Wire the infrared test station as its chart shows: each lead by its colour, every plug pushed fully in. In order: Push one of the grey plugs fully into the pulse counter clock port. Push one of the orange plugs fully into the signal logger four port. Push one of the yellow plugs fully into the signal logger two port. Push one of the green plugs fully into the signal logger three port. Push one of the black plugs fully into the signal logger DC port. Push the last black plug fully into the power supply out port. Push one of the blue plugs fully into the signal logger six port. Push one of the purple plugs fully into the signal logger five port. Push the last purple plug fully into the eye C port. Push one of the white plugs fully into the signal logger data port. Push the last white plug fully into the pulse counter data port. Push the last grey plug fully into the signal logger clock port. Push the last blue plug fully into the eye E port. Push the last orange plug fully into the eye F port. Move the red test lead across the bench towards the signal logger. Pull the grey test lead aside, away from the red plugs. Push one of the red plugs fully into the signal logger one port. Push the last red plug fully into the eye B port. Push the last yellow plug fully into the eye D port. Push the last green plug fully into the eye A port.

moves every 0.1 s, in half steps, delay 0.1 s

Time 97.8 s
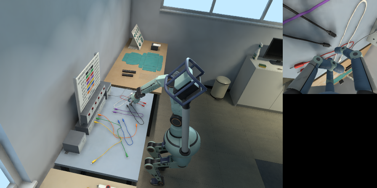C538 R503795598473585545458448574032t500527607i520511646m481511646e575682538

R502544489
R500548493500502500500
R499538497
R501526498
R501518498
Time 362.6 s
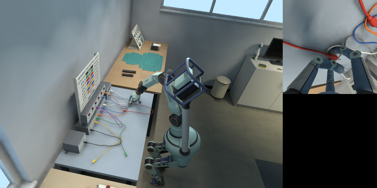C538 R500805605459591502409459504033t500527607i520511646m481514647e565689554

hold
hold
R504502498500500512500
R508502498498500525500
R510500499499502531500
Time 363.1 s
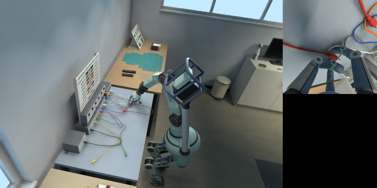C538 R501805605454589502411454504033t500527608i520511646m480514647e565689554

R508498503502504527500
R505498503501502517500
R503498502500500507500
R503498499
hold
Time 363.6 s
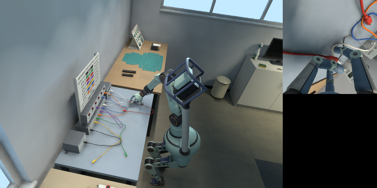C538 R502805606440580503420440505032t500527608i520511646m480511647e567689555

hold
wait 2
R502496504500498500500
R504490505501496503500
R504490505501494503500
R503494502501494503500
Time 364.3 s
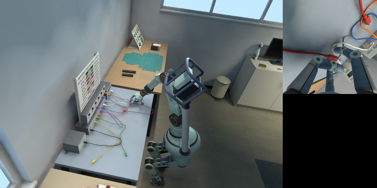C538 R502804606439579502421439503032t500527607i520511646m480511647e568688555

R502496504
R502496504
hold
hold
hold
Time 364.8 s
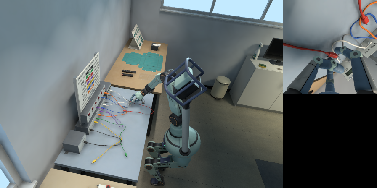C538 R503802607438579501421438501032t500527607i520511646m480511647e568688555

hold
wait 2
Ri494497501m507496500
Ri490494497m511494496
Ri489494497m511493496
Ri488493495m512493494
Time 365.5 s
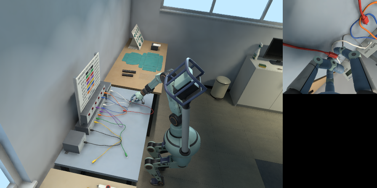C538 R503802607438579501421438501026t500527607i516509647m485509647e568688555

Ri488494494m511494494
Ri487495494m512496494
Ri488498494
Rm512499495
hold
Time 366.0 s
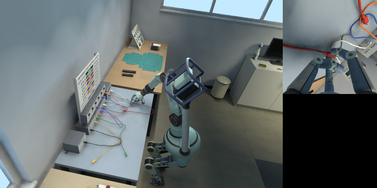C538 R503802607438579501421438501018t500527608i512503645m489503644e568688555

Rt500500497
hold
hold
R515492495499498490500
R533484490499496480500
R537482490501498477500
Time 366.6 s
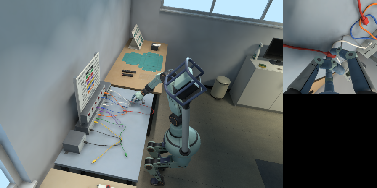C538 R504802606441580500420441501018t500527605i512503644m489503644e569687554

R533484493500498478500
R522490495500498486500
hold
hold
hold
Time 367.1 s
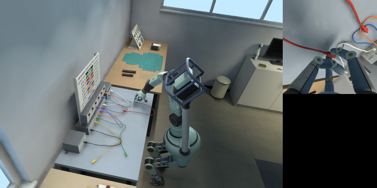C538 R512799604453588499412453499018t500527605i512503644m489503644e572685549

R508492495
R516484489
R520480484
R517482480
R509488468502492497500
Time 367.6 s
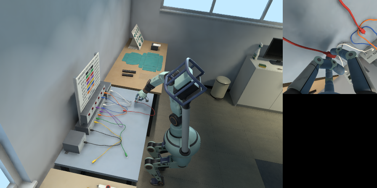C538 R515796602453588499412453499018t500527605i512503644m489503644e575683546

R499494450504484493500
R492498424506476490500
R488498404505470489500
R489500395505468489500
R489500395505468489500
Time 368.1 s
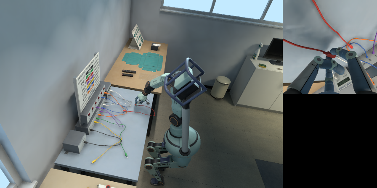C538 R514794585459591496410459482018t500527605i512503644m489503644e581681536

R488502393504468491500
R487502394501468491500
R488504393501468491500
R489506395501468491500
R487512394498468492500
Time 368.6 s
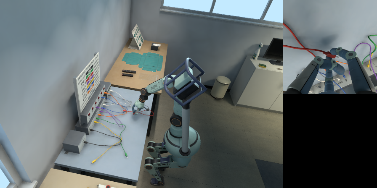C538 R511795556471595490416469455018t500527605i512503644m489503644e588679532

R488516397498468492500
R488524411498470492500
R490530427497474493500
R494532453497484498500
R498528477498492499500
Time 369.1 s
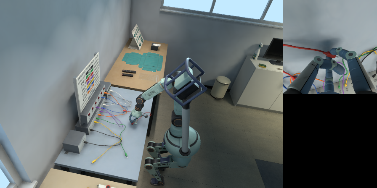C538 R509801531482597483430475433018t500527605i512503644m489503644e583680534

R500518493
R499506497
hold
R500500500499500502500
hold
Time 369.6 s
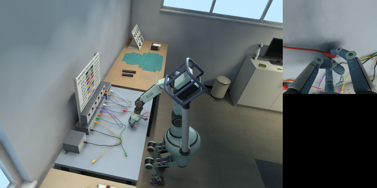C538 R508805527483597482433475430018t500527605i512503644m489503644e579681534

hold
Rt500500501i506504499m495503499
Rt500500502m494504499
Ri506504499
Rt500500499i506504499m494503499
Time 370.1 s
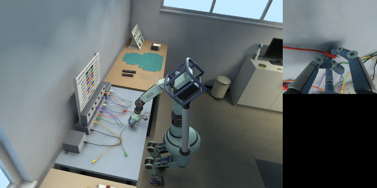C538 R508805527482597482433475431022t500527606i515505643m486504643e579681534

Rt500499498i506505502m493505502
Ri503504503m496505503
Ri501503503m498504503
Ri499501502m501502502
Rt500501500
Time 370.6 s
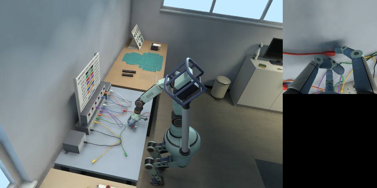C538 R508805527482597482433475431033t500526604i521511646m479511646e579681534

Rt500501501
Ri499500500
Rt500500502
R500496500t500500502
R500480500498496499500t500500502
R501466503497490501500
R501468510491476506500
R502480516485462509500
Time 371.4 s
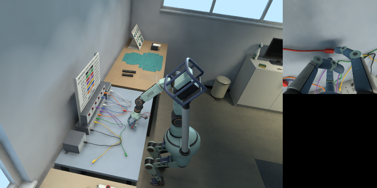C538 R508802527483597481434474429033t500527607i520511647m480511646e582680534

R502504516484460511500
R502526511485464509500
R501532506491478506500
R501526503495490504500
R502520501
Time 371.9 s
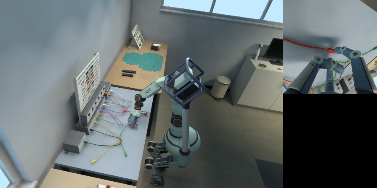C538 R509802530484592463462460417033t500527607i520511647m480511646e576682536

R500516500
R500510500
R500506500
R500504500
hold
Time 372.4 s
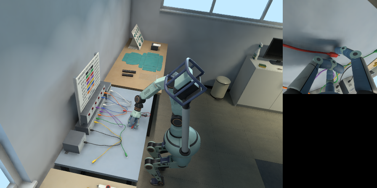C538 R509806530483591462464459417033t500527607i520512646m480512646e573683537

Rm500499501
Ri499498500
Ri499498501m500498502
R499500497
R499498497i498497500m499497501
R498498499i500500499m499500499
Rm499502498
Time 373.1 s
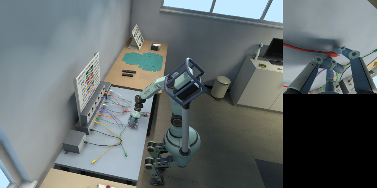C538 R509805530483591462464459417031t500527607i519510647m481510648e573683537

Rm499503498
Rm500501499
Ri494497501m506496501
Ri490494497m509494498
Ri489494496m510494497
Ri488493494m511494495
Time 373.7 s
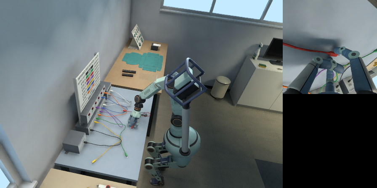C538 R509805530484591462463459417027t500527607i516509647m484509646e573683537

Ri489494495m511494496
Ri488496494m511495495
Ri488498495m511497496
Ri488499495
Rt500500498
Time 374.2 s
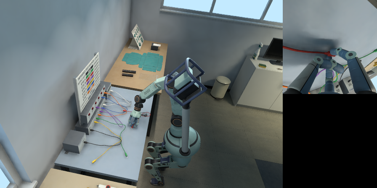C538 R509805530484591462463459417018t500527607i511503644m488504645e573683537

Rt500500497
hold
hold
hold
R492480483
R483458463503504499500
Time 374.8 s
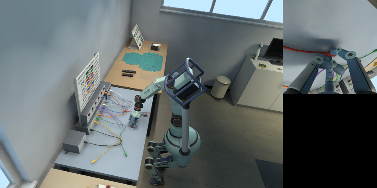C538 R509805530484591462463459417018t500527604i511503644m488504645e573683537

R478444453504514498500
R476442452503522495500
R484462469502516497500
R495486490
hold
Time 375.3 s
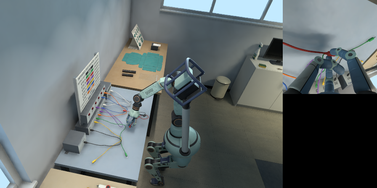C538 R504793520482593467453462420018t500527604i511503644m488504645e582680534

hold
hold
R480480480501516498500
R457458460505532496500
R436454452506544494500
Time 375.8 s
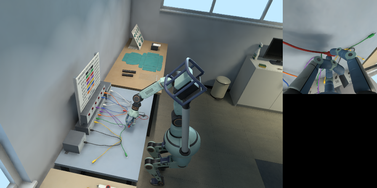C538 R501790517480593469446463424018t500527604i511503644m488504645e583680534

R422464455506552494500
R411478464505558496500
R403490473504562500500
R399502483502562504500
R402510489501560506500
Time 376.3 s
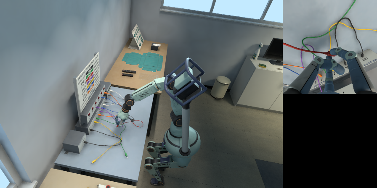C538 R477783508472595487414469459018t500527604i511503644m488504645e572683532

R401518498500560507500
R400526505501558510500
R398534511500554512500
R401538513498548511500
R413544513499536509500
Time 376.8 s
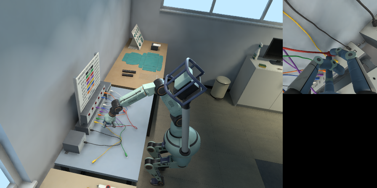C538 R450789509463593504407463507018t500527604i511503644m488504645e551694526

R428548513500524507500
R451538509498512506500
R472526506
R487514506
R495508504
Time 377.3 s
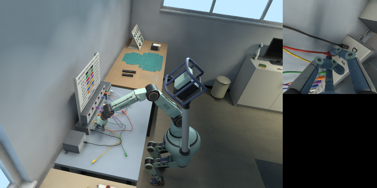C538 R435798511461591509411459522018t500527604i511503644m488504645e537705523

hold
hold
hold
hold
hold
hold
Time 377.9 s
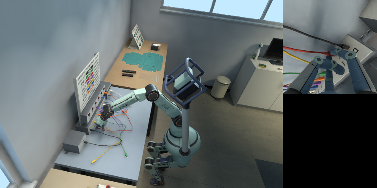C538 R435799512460591509411459522018t500527604i511503644m488504645e537706523

hold
R497498505500502500500
R495496511502502501500
R496496514
R494496513
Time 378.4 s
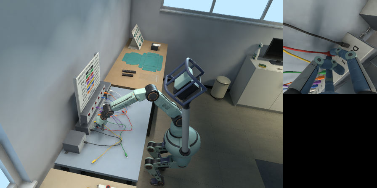C538 R434798513460591510412459522018t500527604i511503644m488504645e536706523

R493498507499502502500
R493500503t500500501
R493500503
R492500502
R491500503492500502500
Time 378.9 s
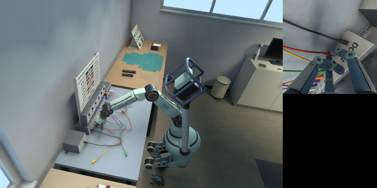C538 R432798515459591510412458523018t500527605i511503644m488504645e536707524

R490500505479500503500
R491500506468500506500
R491500506468500506500
R492500502501498498500
R493502493540498493500
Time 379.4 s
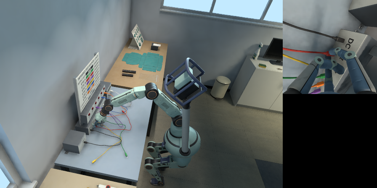C538 R430798516457590493413461531018t500527605i510500643m487502645e536706528

R491502487563500491500
R489500491564500493500
R491498499519500500500
R496498507465500506500
R497500512441500510500
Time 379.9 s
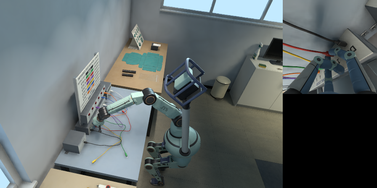C538 R429798515462590521411458517017t500527605i509500643m487501645e532712519

R495500511444502509500
R493498503484500502500
R492500497527500496500
R496500495531500496500
R502500497514500500500
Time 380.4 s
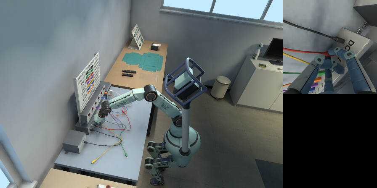C538 R429798515460591508412459524017t500527605i510499643m487500645e534709525

hold
hold
hold
R500500500t500500501i501502499m499502499
Rt500500502i507504499m493504499
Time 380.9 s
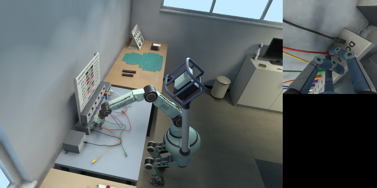C538 R429798515460591510412458523017t500527605i510500643m487502645e534709524

Ri508504499m493504499
Rt500500499i507504499m493504499
Rt500500497i507506501m497504501
Ri502505503m501503502
Rt500500499i499504503m503502502
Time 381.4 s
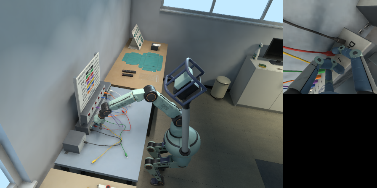C538 R429798515460591511412458523030t500527605i519506642m480507644e534709524

Ri497502503m503501502
Rt500500501
Rt500500502m502501501
Rt500500502i499500501
Rt500500503
R503498499500498500500
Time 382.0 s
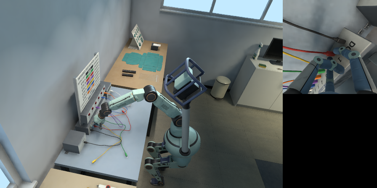C538 R429798515460591511412458523028t500527606i517509646m483510647e534709524

R524492496500490500500t500500501
R544486495500484500500
R534488496
R511496498
hold
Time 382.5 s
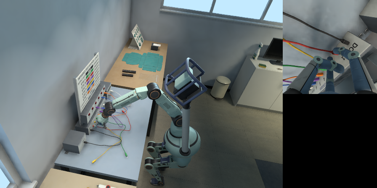C538 R436795514459591507411458516028t500527608i516509647m484510647e539703525

hold
Ri492496501m508495500
hold
Ri491495500m508495500
Rm505497499
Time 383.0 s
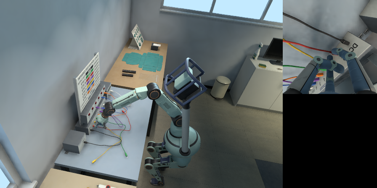C538 R436795514459591507411458516019t500527608i511506648m489506647e539703525

R500500500500498500500
hold
R500500500500500500500
hold
hold
Rt500500498
